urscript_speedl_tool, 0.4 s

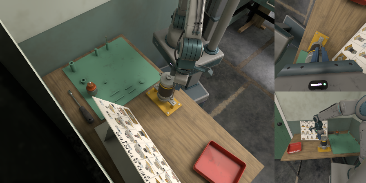R 183 728 469, 0 100 0, -32 0 -95, 9. Camera 910, 1 86 52, 100 -1 0

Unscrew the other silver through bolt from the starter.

speedl(in_tool([-0.004, 0.009, 0.000, 0.00, 0.00, 1.21]), a=5)
rq_move(207)
